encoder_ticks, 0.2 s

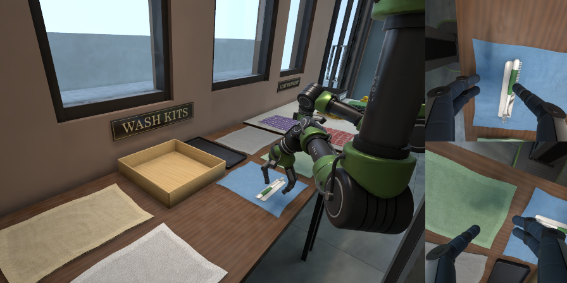R joints 6 -20 123 -35 -83 -120, 356 -311 135, 0 0 -100, -38 92 0, 55, tips 0 -36 146, 12 36 147, -12 36 147. L joints -57 -12 106 -34 -72 -121, 318 -33 70, 0 0 -100, 100 -3 0, 55, tips 0 37 146, 12 -35 147, -12 -35 147. Torso joints 738. Base. Camera 52 669 546, 58 -71 -41, -76 -64 4
2111,1822,3452,1649,1098,681,55,0,-36,146,12,36,147,-12,36,147,1403,1909,3259,1663,1230,675,55,0,37,146,12,-35,147,-12,-35,147,738,0,0,2048

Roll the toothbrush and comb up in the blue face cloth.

2081,1789,3463,1671,1147,646,34,0,-24,146,12,24,147,-12,24,147,1400,1903,3264,1661,1229,679,34,0,25,146,12,-23,147,-12,-23,147,738,0,0,2048
